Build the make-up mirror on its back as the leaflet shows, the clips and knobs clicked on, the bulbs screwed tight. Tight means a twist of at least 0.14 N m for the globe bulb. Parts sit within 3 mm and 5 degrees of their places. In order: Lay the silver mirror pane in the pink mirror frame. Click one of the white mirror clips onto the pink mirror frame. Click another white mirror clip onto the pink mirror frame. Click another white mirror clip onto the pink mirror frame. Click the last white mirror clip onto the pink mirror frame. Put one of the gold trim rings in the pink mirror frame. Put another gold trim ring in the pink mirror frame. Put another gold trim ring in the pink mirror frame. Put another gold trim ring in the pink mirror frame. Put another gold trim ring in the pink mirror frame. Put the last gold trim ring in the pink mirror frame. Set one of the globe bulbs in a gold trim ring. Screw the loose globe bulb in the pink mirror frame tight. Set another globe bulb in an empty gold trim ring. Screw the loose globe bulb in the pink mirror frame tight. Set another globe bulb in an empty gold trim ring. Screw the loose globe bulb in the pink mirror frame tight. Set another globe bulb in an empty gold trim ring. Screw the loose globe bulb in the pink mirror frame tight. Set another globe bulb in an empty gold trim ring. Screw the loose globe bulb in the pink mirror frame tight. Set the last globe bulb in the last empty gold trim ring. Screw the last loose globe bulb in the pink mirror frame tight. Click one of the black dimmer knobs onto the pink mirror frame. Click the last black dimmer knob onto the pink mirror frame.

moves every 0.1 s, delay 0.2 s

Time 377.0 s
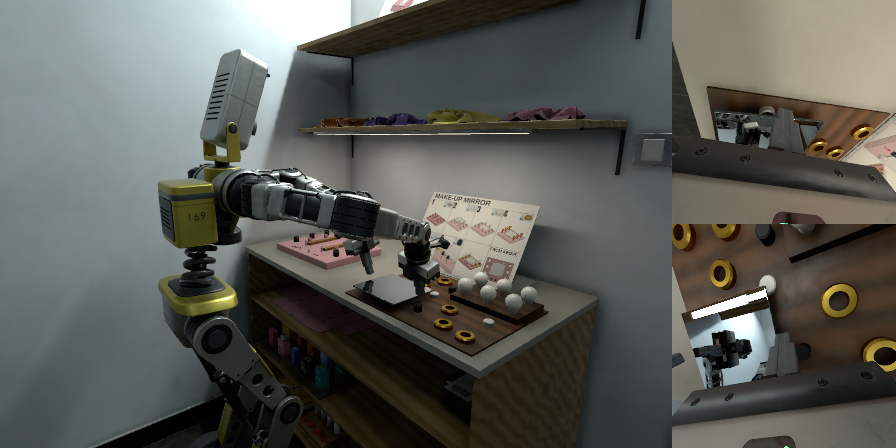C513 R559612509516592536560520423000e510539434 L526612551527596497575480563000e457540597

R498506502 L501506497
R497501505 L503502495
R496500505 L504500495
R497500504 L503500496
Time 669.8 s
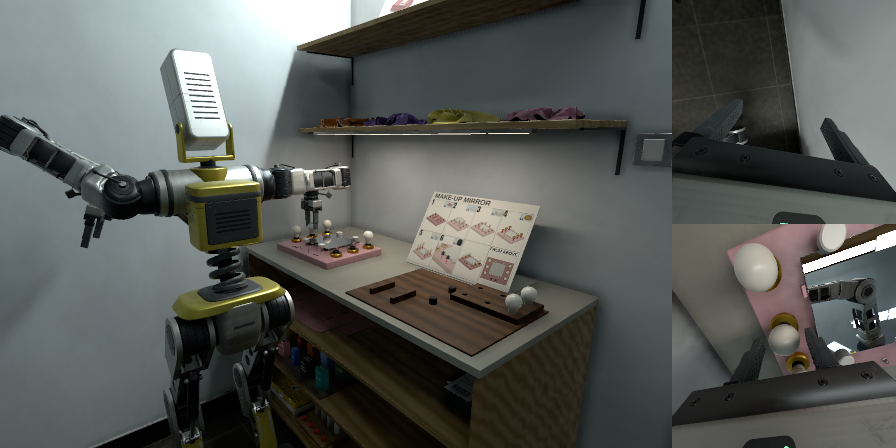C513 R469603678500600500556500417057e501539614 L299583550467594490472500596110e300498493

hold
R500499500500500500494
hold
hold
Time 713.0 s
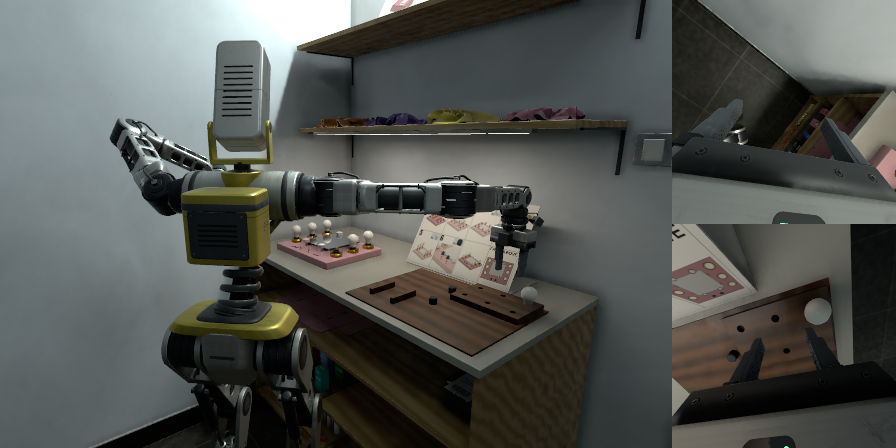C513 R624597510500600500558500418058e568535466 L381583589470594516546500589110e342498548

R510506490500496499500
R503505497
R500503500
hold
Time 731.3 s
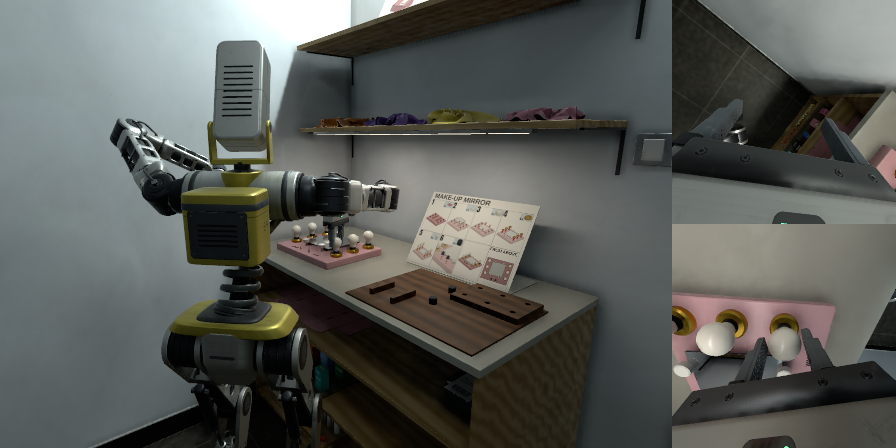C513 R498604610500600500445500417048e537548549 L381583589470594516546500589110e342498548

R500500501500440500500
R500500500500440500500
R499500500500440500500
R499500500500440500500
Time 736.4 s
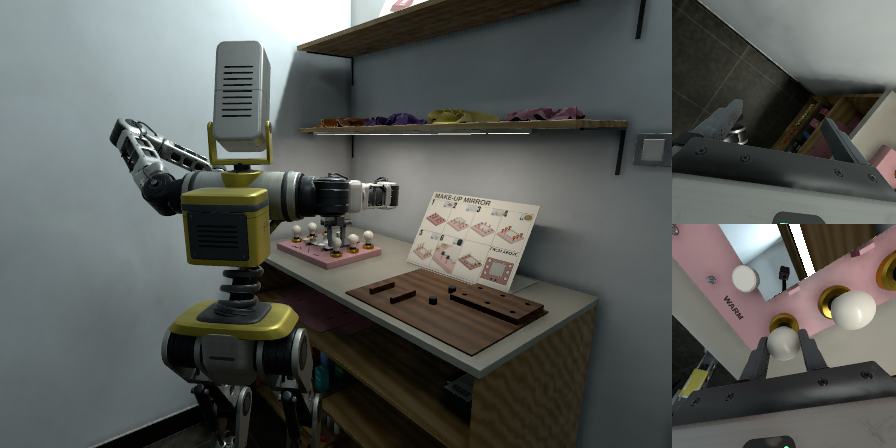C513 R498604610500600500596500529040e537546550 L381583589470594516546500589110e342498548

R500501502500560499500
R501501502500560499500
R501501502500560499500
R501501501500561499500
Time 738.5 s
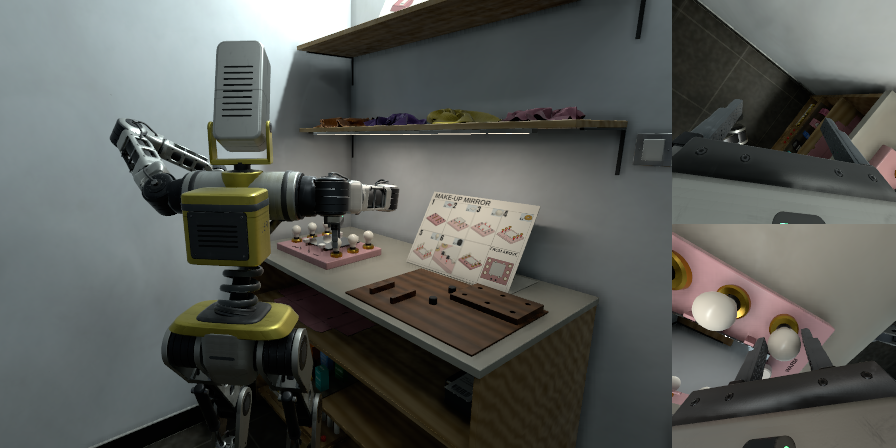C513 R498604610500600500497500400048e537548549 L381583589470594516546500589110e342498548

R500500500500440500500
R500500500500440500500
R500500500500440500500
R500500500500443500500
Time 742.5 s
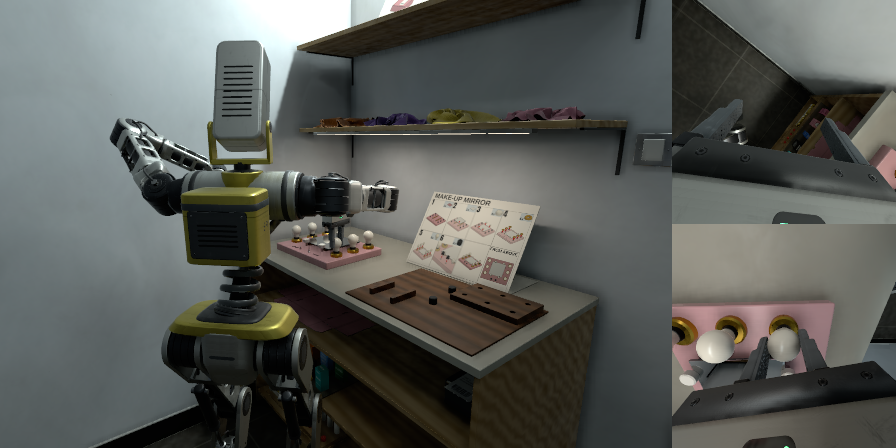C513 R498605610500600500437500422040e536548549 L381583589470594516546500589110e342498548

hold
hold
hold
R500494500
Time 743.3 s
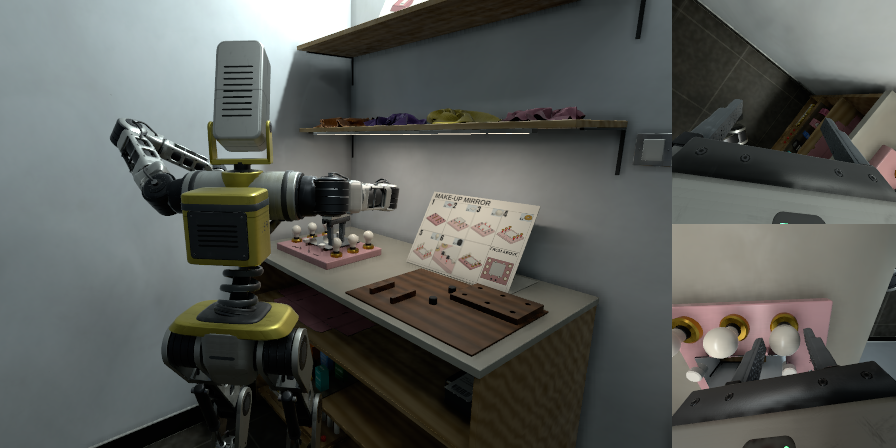C513 R498601610500600500437500422056e537547550 L381583589470594516546500589110e342498548

R510481508500469500500
R512490510500462500500
R514496511500459500500
R514498511500457500500
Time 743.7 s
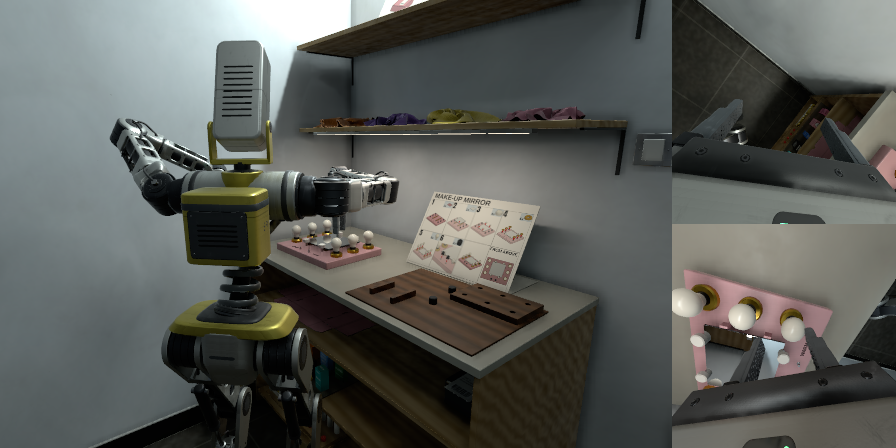C513 R502590613500600500469500405057e536542550 L381583589470594516546500589110e342498548

R514499511500456500500
R514500511500456500500
R514499512501457500500
R514499512501458500500
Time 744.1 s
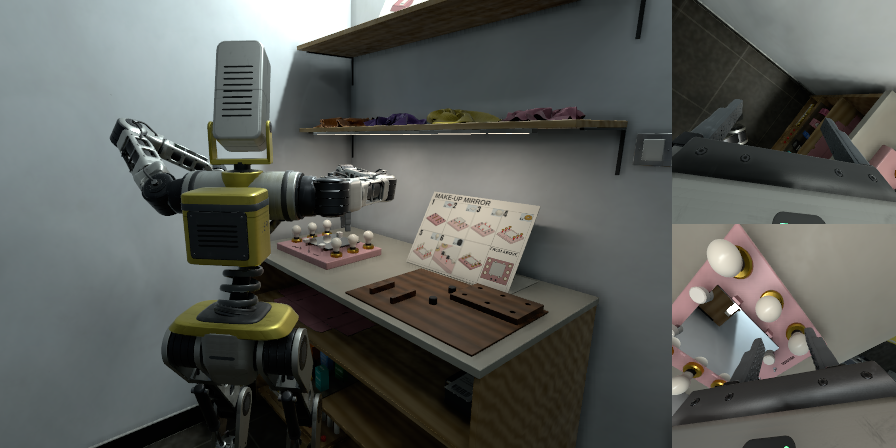C513 R508590618500600499532499405057e535540551 L381583589470594516546500589110e342498548

R513501510500461500500
R509504508500470500500
R506506505500480500500
R504506502500490500500
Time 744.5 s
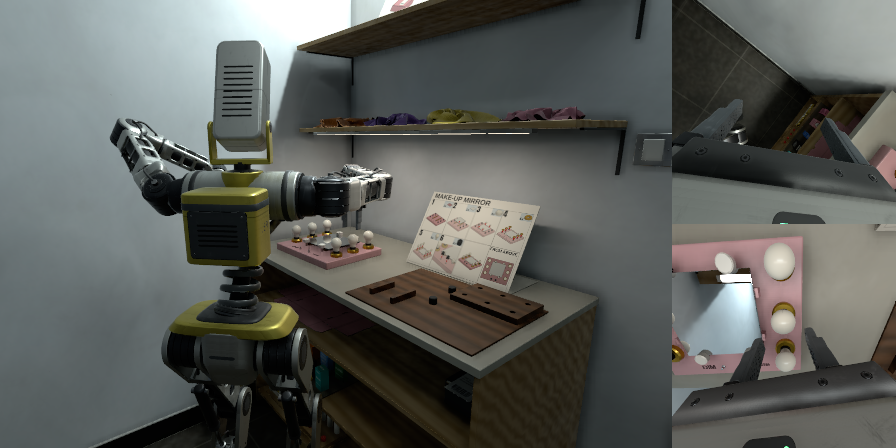C513 R513590623500600500579500439057e532539553 L381583589470594516546500589110e342498548

R501506501
hold
hold
hold
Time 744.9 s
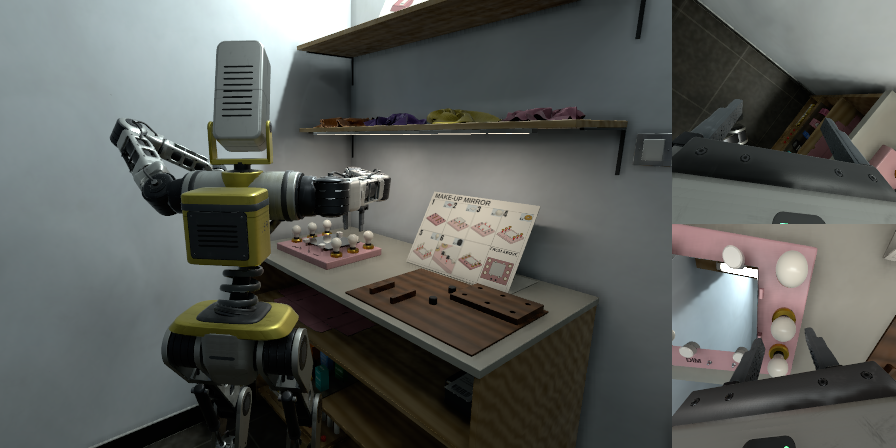C513 R515592624500600500587500450057e531540554 L381583589470594516546500589110e342498548

R499506500
R499514500501499500500
R499520500
R500522500500500500500
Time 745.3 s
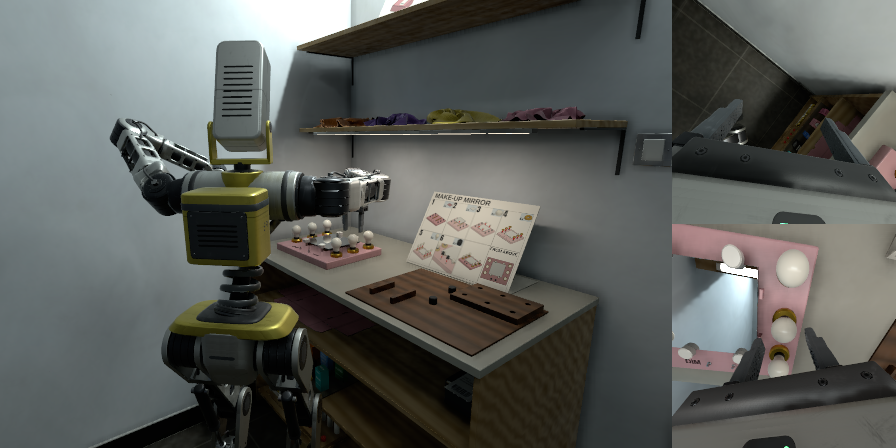C513 R514594624500600500587500450057e530540554 L381583589470594516546500589110e342498548

R499520500
R500516500
R500509500
hold
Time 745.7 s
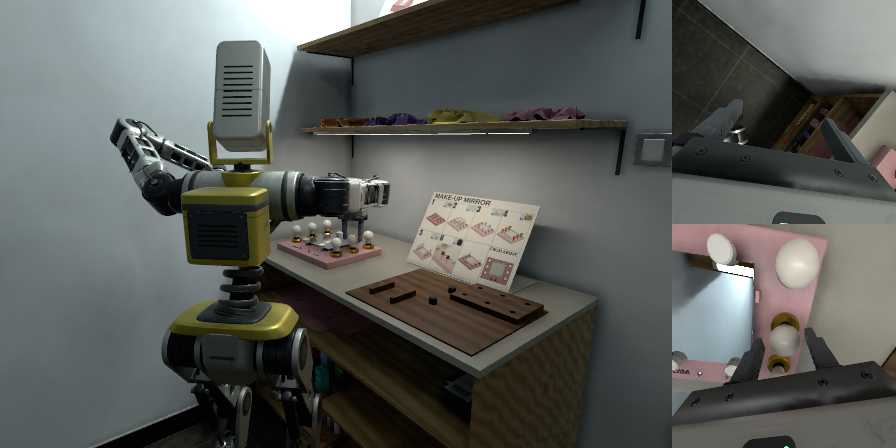C513 R514603624500600500587500451057e530545554 L381583589470594516546500589110e342498548

R500500500
R500499500500500500494
hold
R500500500
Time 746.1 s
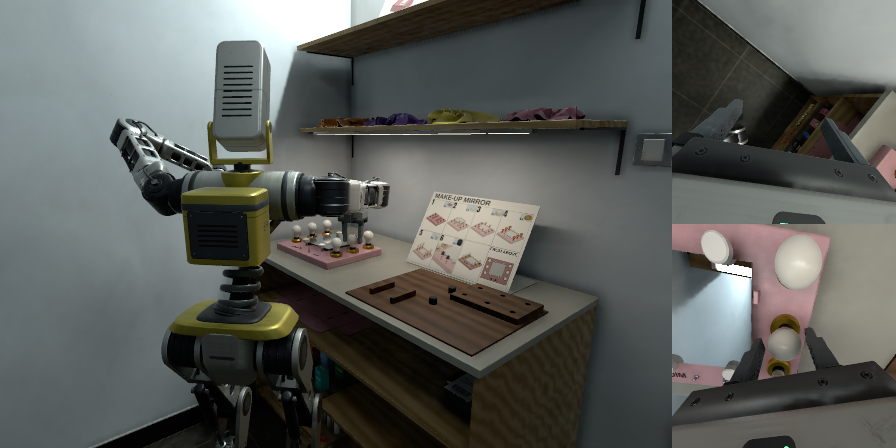C513 R514605624500600500587500451057e530546553 L381583589470594516546500589110e342498548

R500500500500500500494
hold
R500500500500500500494
hold
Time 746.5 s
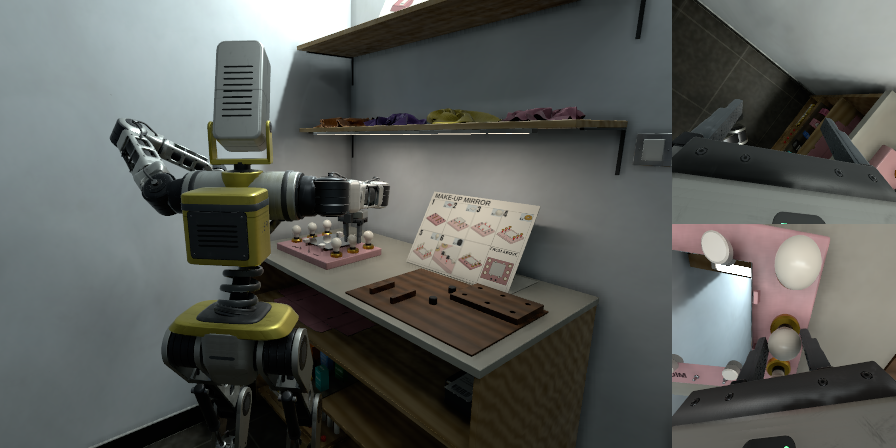C513 R514604624500600500587500451045e530546554 L381583589470594516546500589110e342498548

R500500500500500500494
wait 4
R499500500500525500500
R499501500500550500500
R499501500500560500500
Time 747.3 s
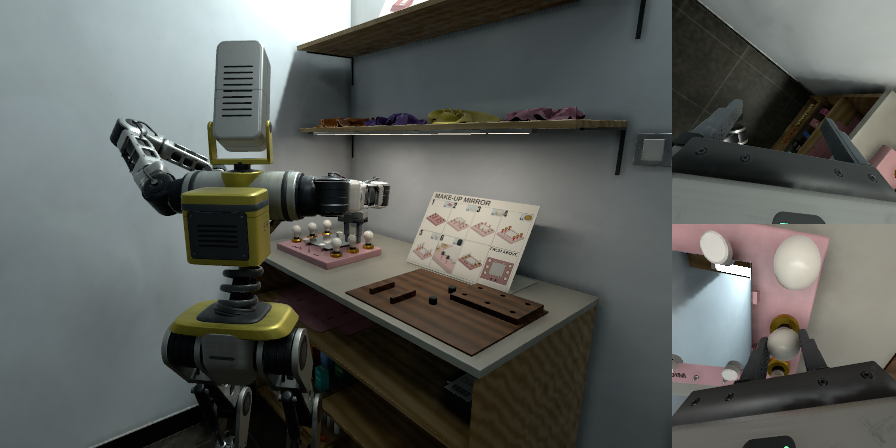C513 R514604624500600500587500451040e530546553 L381583589470594516546500589110e342498548

R500501501500563500504
R500501501500563500500
R500500500500558500500
R500500500500537500500
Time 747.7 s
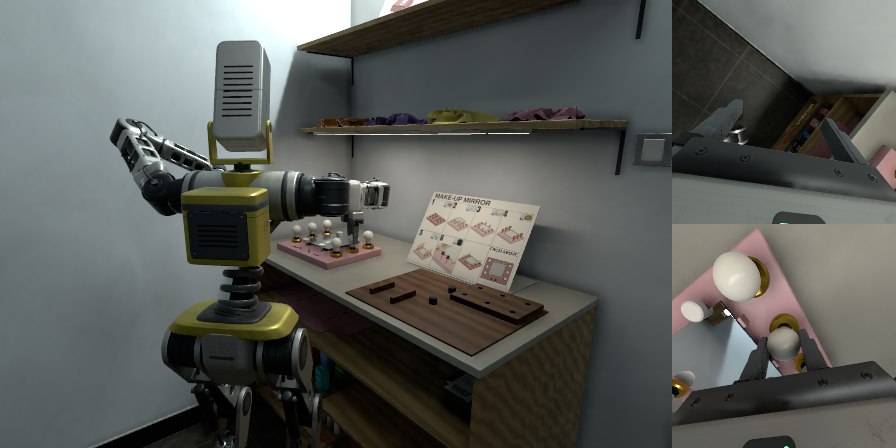C513 R514605624500600500526500404041e530546553 L381583589470594516546500589110e342498548

R500500500500515500500
hold
R501500500500503500504
hold
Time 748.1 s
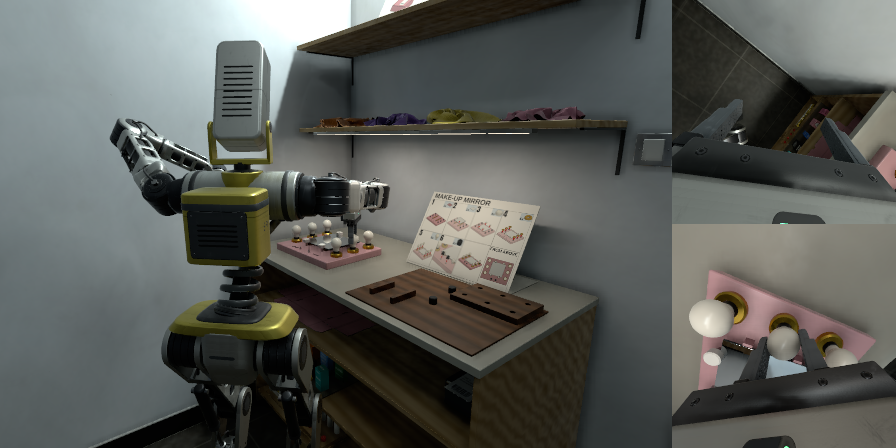C513 R514605624500600500473500404040e530546553 L381583589470594516546500589110e342498548

hold
hold
R501500500500502500514
hold
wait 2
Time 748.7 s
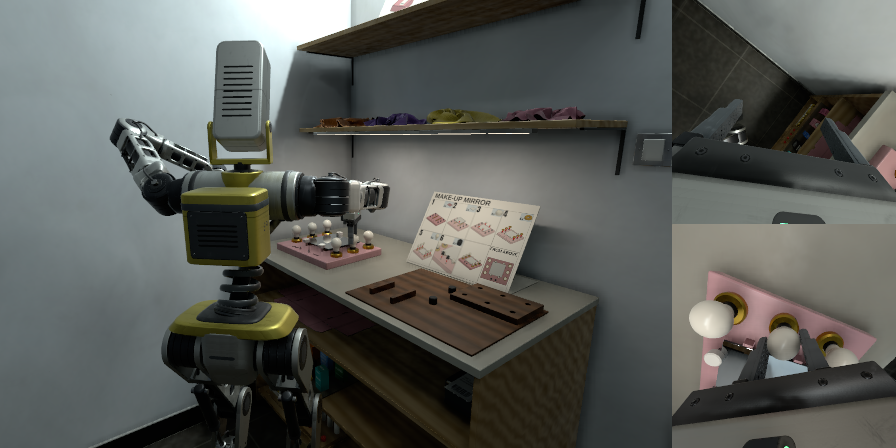C513 R514605624500600500472500404054e530546553 L381583589470594516546500589110e342498548

hold
hold
hold
R499494500
R500486500
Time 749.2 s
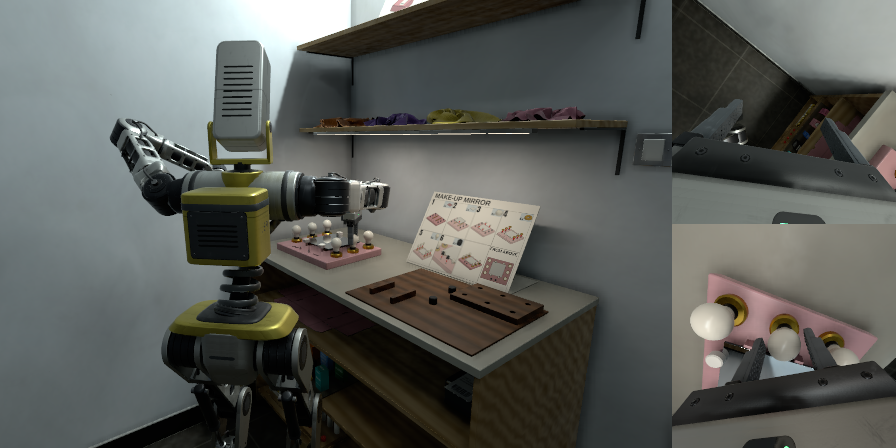C513 R514605624500600500471500404054e530546553 L381583589470594516546500589110e342498548

R502476498500499500500
R505471495500496499500
R513476485499488497500
R523486474499480495500
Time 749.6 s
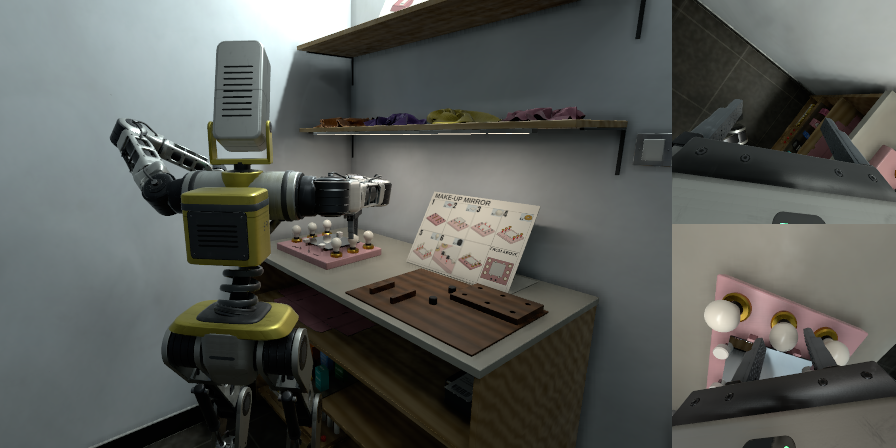C513 R515597623500600500473500404054e531544553 L381583589470594516546500589110e342498548

R532497465499473494500
R536504460500469493488
R537508459500468493500
R537509459501468493500
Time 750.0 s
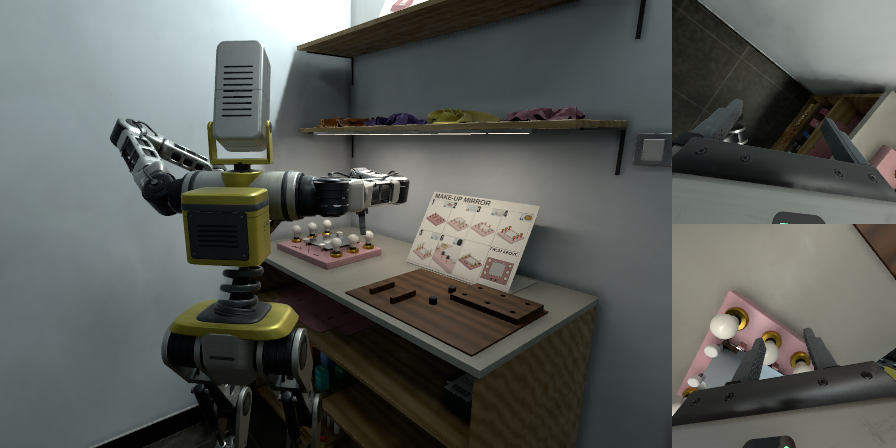C513 R526592611508600501505501400054e544541545 L381583589470594516546500589110e342498548

R536509459502468494500
R536509460503468494500
R535509460504468494500
R534509460504469495500
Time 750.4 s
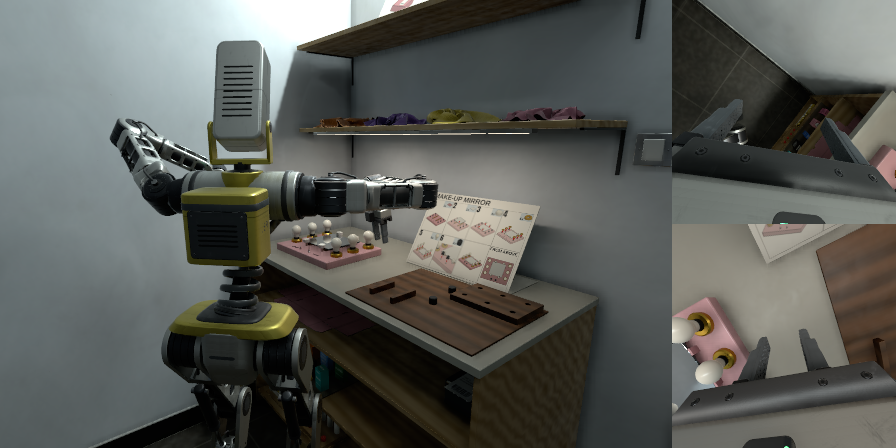C513 R542596594516598510551501414042e561541525 L381583589470594516546500589110e342498548

R534508460505469495500
R534508460506468496500
R533508460506468497500
R533508460506469497500
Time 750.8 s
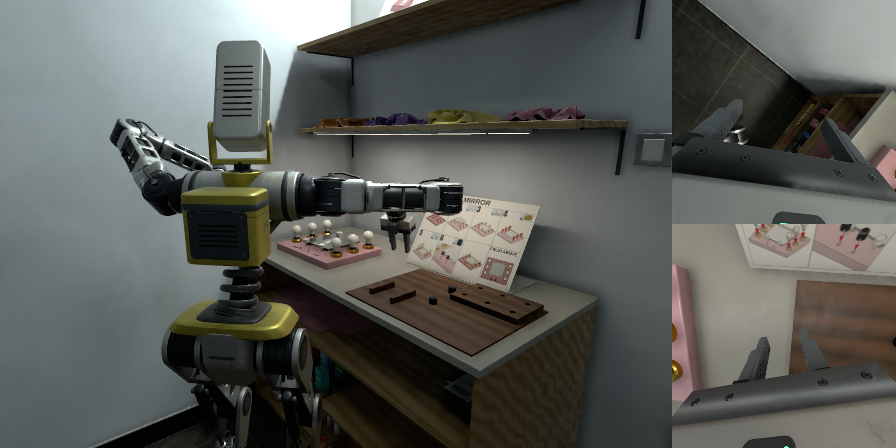C513 R557600576515595526585500447042e570540498 L381583589470594516546500589110e342498548

R531508460506470498500
R529507461506470499500e488491451
R527507464506472500500e488496461
R525506466506473500500e489500471
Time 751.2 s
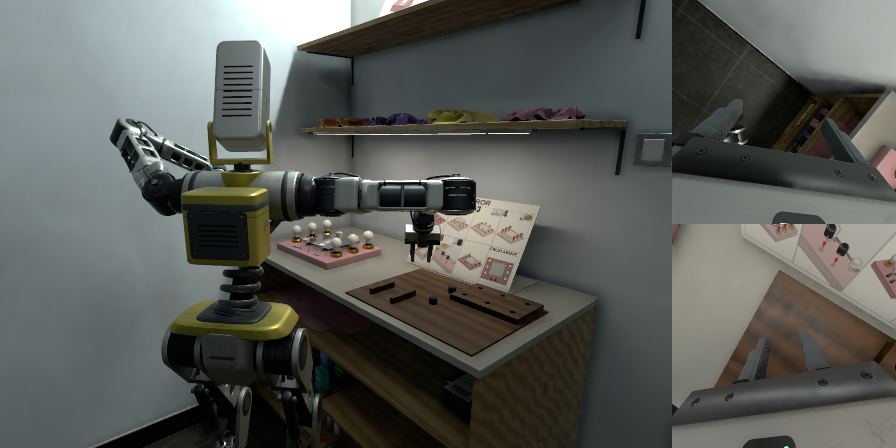C513 R571603559504592539600500490042e569535471 L381583589470594516546500589110e342498548

R525507466506473501500e491503478
R525508464506472501500e493510484
R522508467506474502500e497511491
R515508476504481502500e499509499 Le500500501
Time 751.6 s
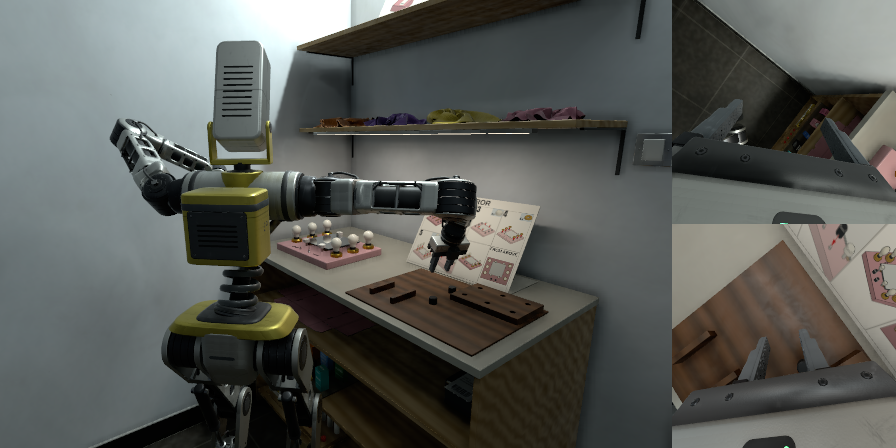C513 R583606544485588545595501530042e565534457 L381583589470594516546500589110e342498548

R509508487503489501500
R504508495501495500500
R501506499
R500503500
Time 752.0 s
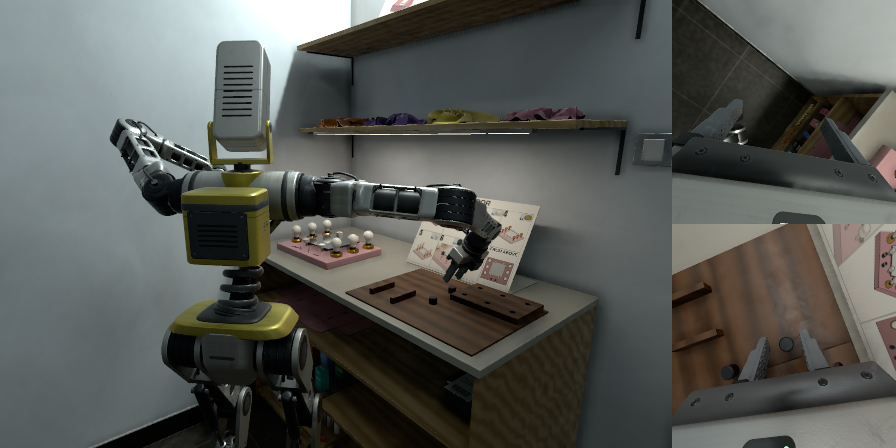C513 R589610535473585545586500552042e564538455 L381583589470594516546500589110e342498548

hold
R500500500
hold
R500502500500500500491
R500508500
R500513500
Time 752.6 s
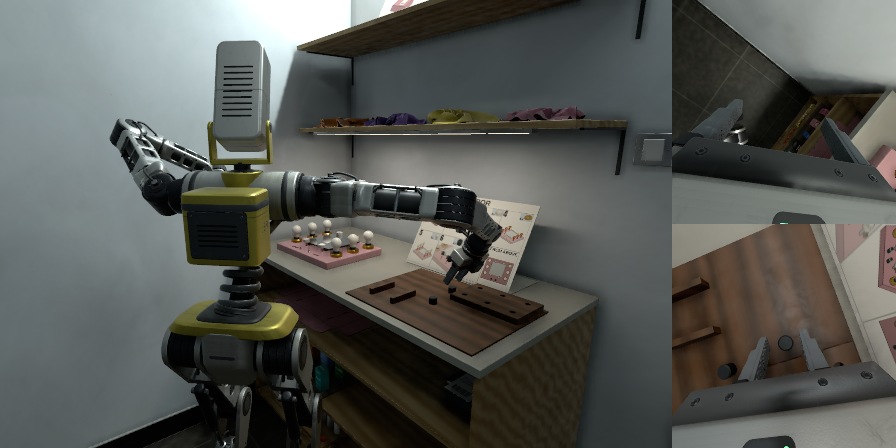C513 R589611535473585545585500552042e564538456 L381583589470594516546500589110e342498548

R499515499
R500513499
R500507499
R500502500
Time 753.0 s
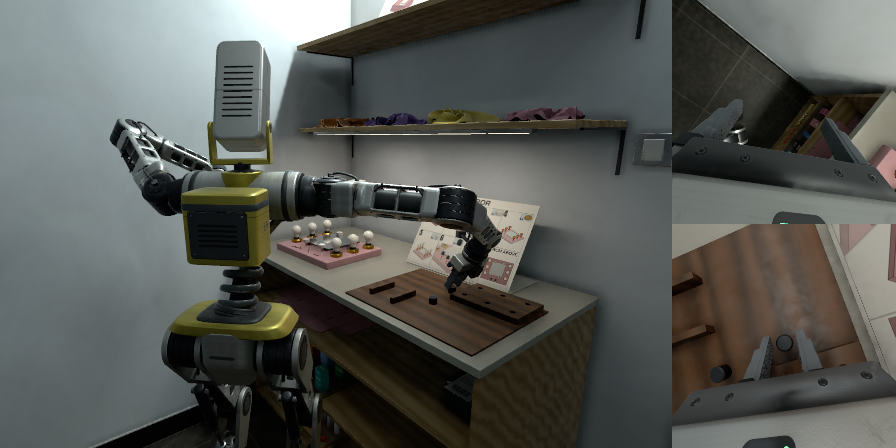C513 R589616534473585545585500552033e565539457 L381583589470594516546500589110e342498548

hold
R500500500500500499467
hold
hold
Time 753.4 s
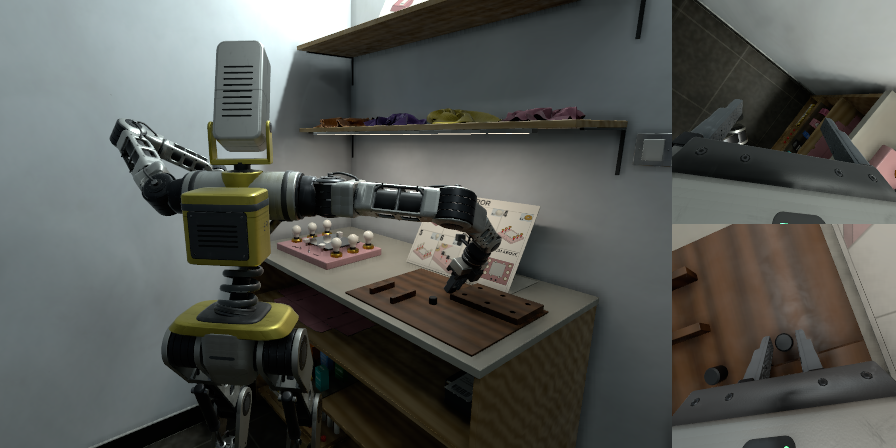C513 R589618534473585545585500552033e565539458 L381583589470594516546500589110e342498548

hold
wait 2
R497496502500499500500
R492491506
R481488515500497501500
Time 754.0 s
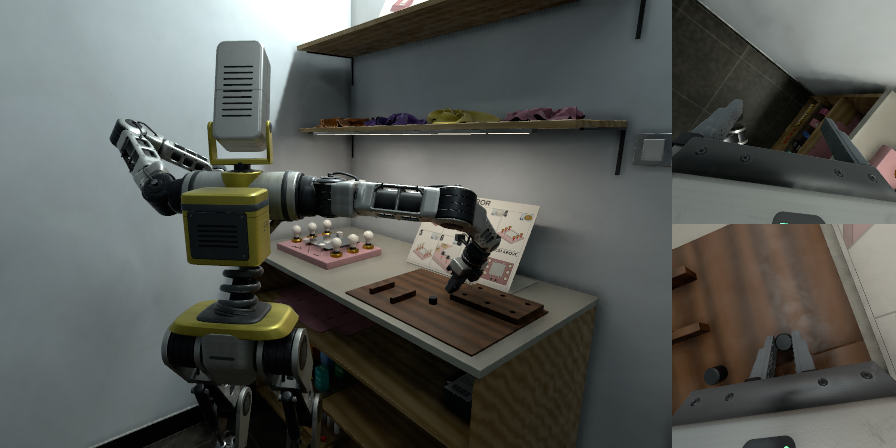C513 R589618534473585545585499552022e565539457 L381583589470594516546500589110e342498548

R470486524500496501500
R463485530500495500500
R459485533500495500500e504500512
R457485534500494500500e506502515
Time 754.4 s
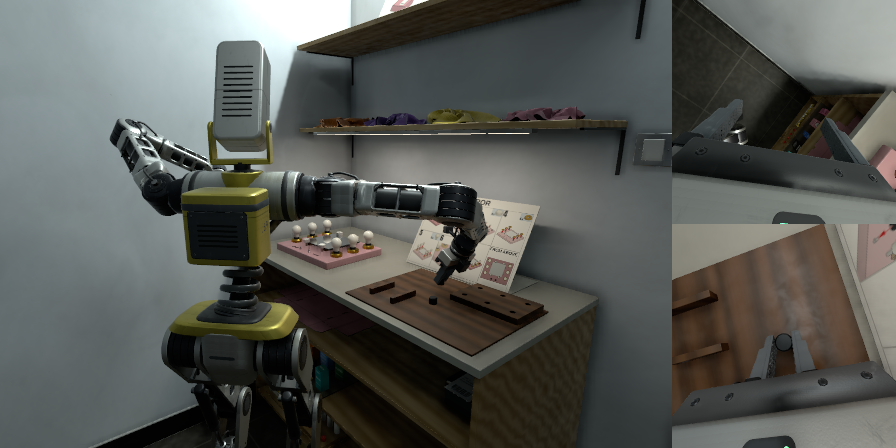C513 R579612542471585543583500556022e565538458 L381583589470594516546500589110e342498548

R457485534500494500500
R457486534500494500500
R457486534500494500500
R457486534500495501500
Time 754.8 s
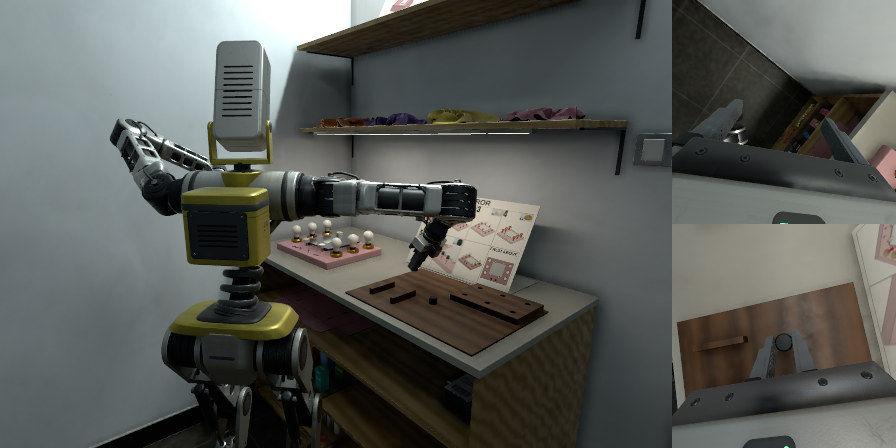C513 R560606556467585540578500563022e568537465 L381583589470594516546500589110e342498548

R458486534500495501500
R458486534501494500500
R457486534501494500500
R457487534500495500500
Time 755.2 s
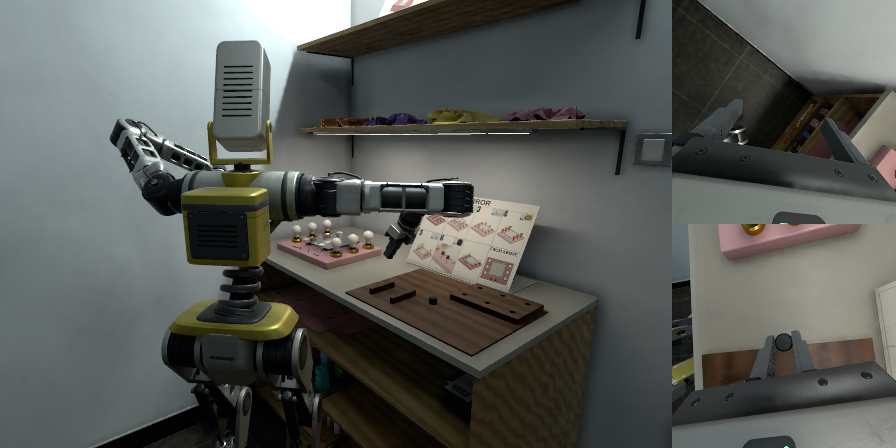C513 R541600571464585537572500569022e571538479 L381583589470594516546500589110e342498548

R458487534500495500500e497497548
R458487534500494500500e494495548
R457487534501494500500e491495549
R457489534500494500500e485495548
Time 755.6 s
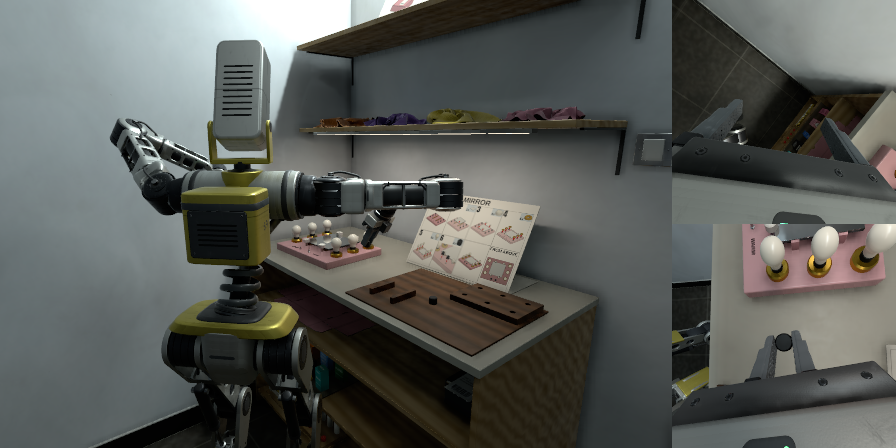C513 R522594586461585534566500575022e571538498 L381582589470594516546500589110e342498548

R457489534500494500500
R457491534501495500500
R457492535501495500500
R457494535500494500500
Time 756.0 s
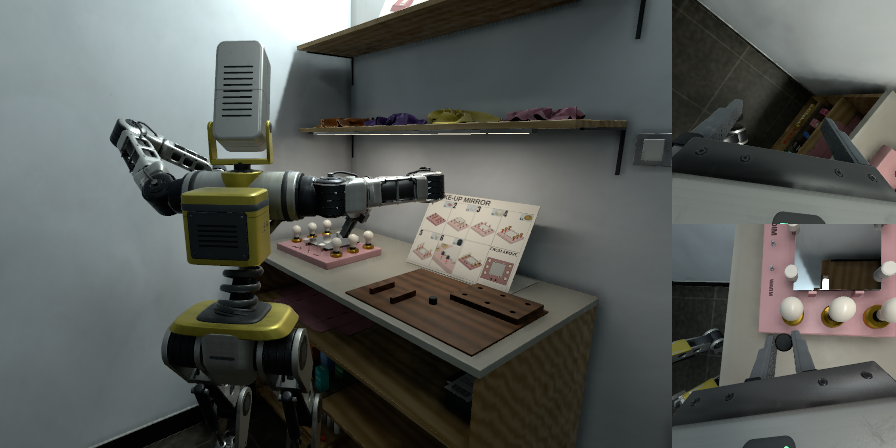C513 R503589601458586530559500581022e564535520 L381583589469594516546500589110e342498548

R456496535500494500500
R456499535501495500500
R457503534501495500500
R458509534501494501500
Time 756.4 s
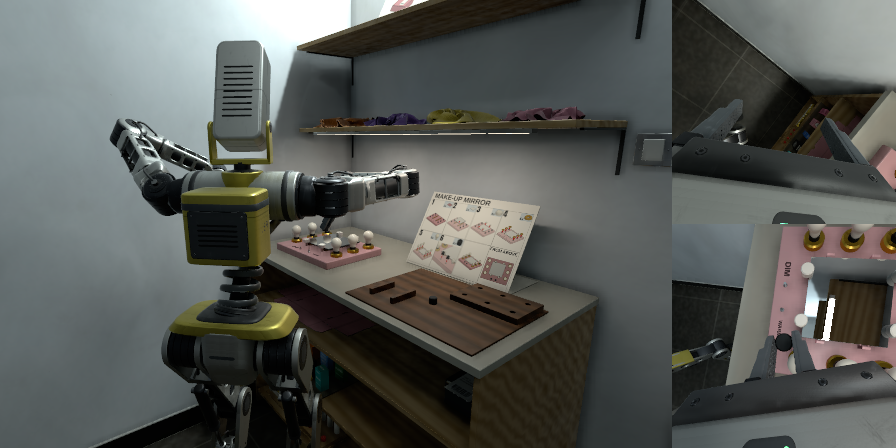C513 R484587616456586526552500586022e550535539 L381583589469594516546500589110e342498548

R459516533500494501500
R465527528500496500500
R473534523501497500500
R484535514501498500500
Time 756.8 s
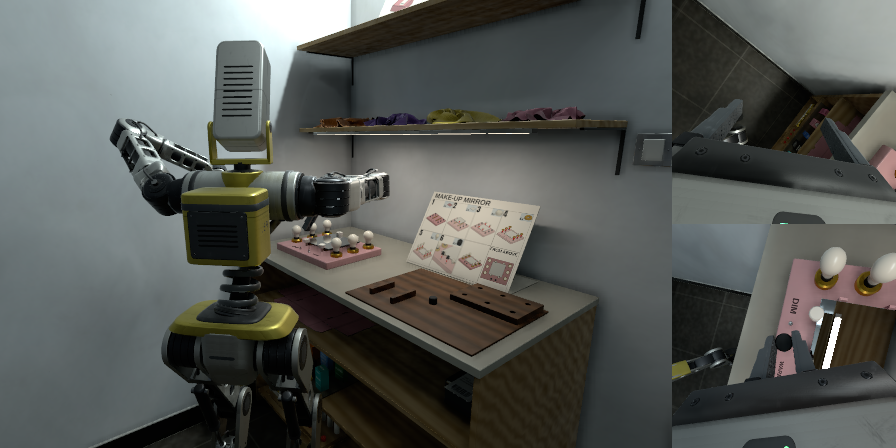C513 R465592630453585522544501590022e530539554 L381583589469594516546500589110e342498548

R493531507
R500521503
R501511501
hold
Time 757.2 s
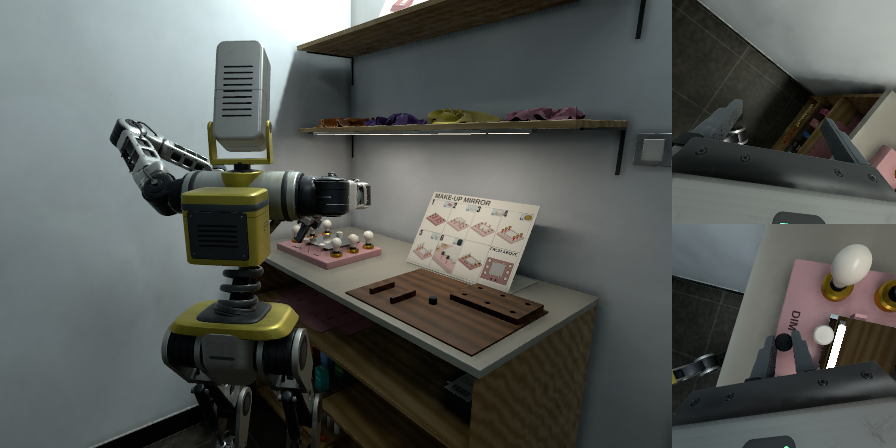C513 R459606635452585521542500591022e516547559 L381583589470594516546500589110e342498548

hold
hold
R502503499
R502506499
R501508500
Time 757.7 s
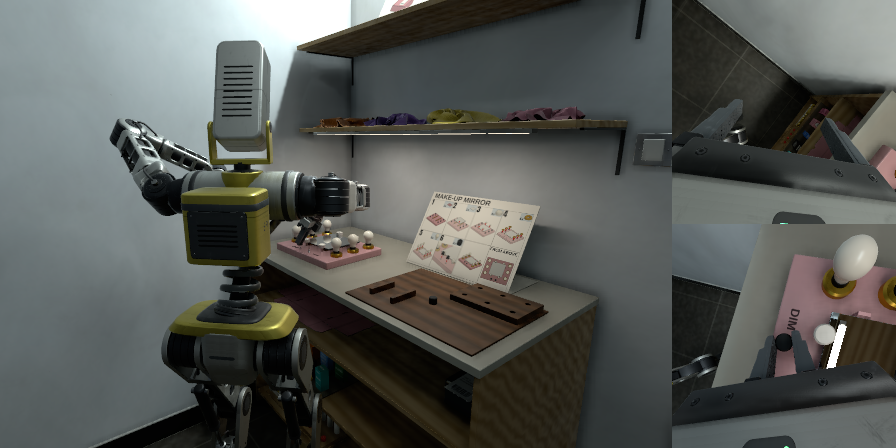C513 R459607635452585522542500591022e515549559 L381583589470594516546500589110e342498548

R500507500
R500508500
R501509500
R501510499
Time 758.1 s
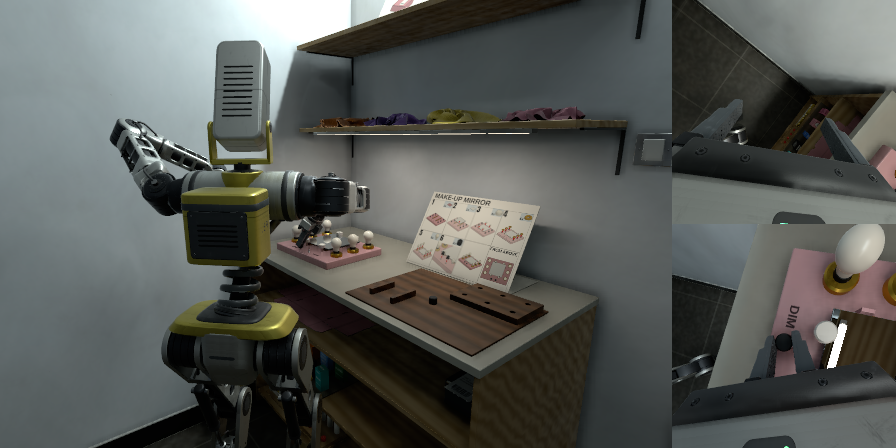C513 R459610635452585522542500591022e515550558 L381583589470594516546500589110e342498548

R501513499
R501516499
R501518499
R501518499
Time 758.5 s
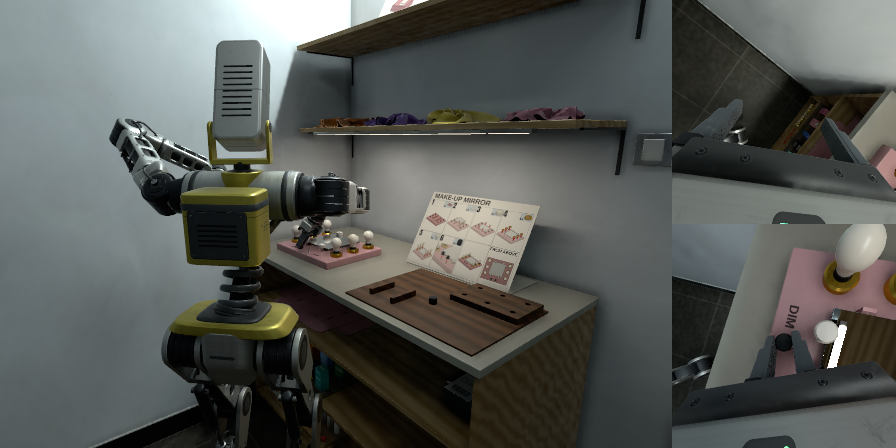C513 R460611635451584523542500591022e515551558 L381582589470594516546500589110e342498548

hold
hold
R501512499
R501506499
R501501499
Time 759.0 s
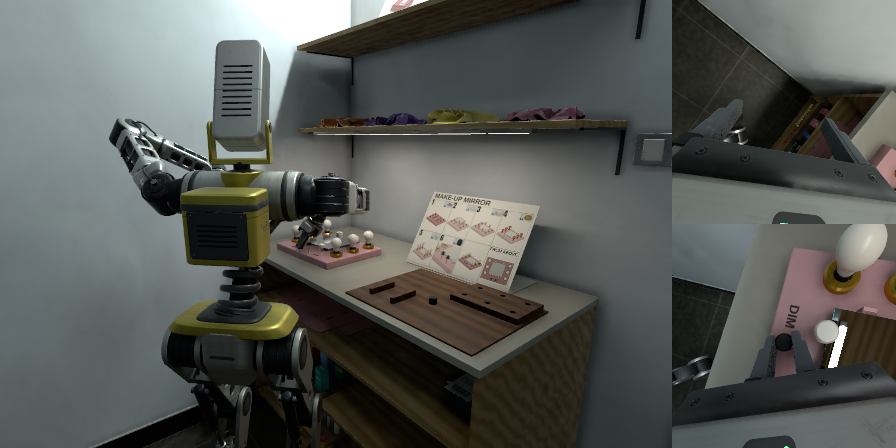C513 R460611635451584523542500591022e515552558 L381582589470594516546500589110e342498548

R501497499
R500496499
hold
hold
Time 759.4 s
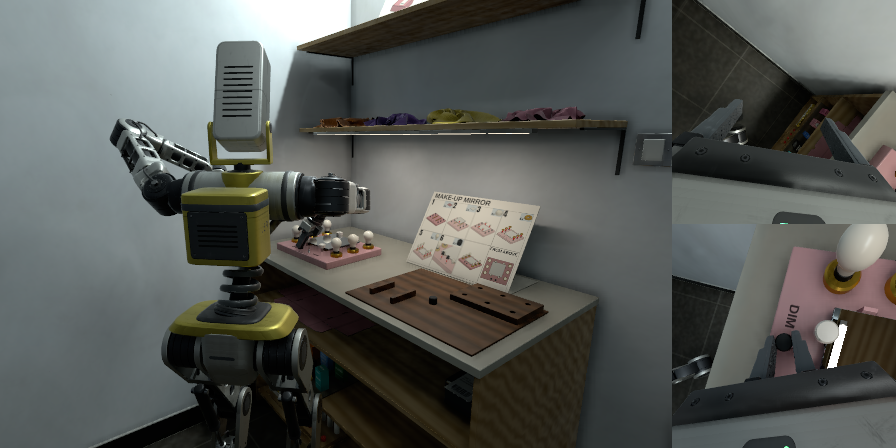C513 R460611635452585522542500591023e516551558 L381583589470594516546500589110e342499548

R500498500
R501499500500500500516
R501500499
hold
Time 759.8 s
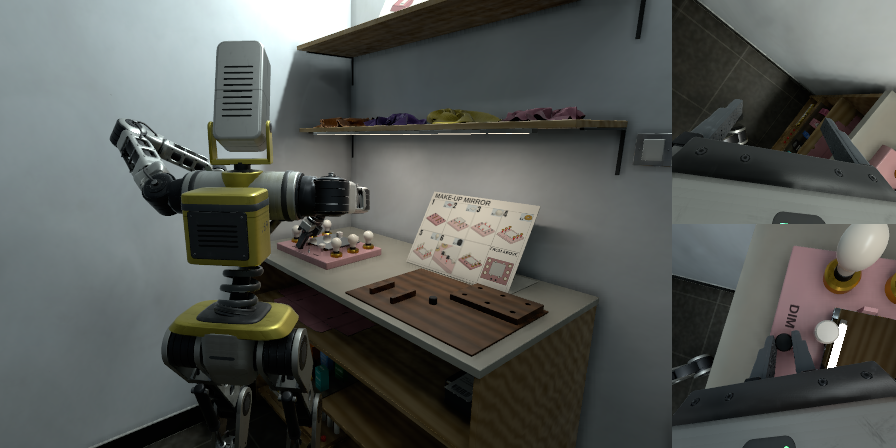C513 R460611635452585522542500591022e515551558 L381582589470594516546500589110e342498548

hold
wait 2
R500494500
R502486498
R509475492e520482497
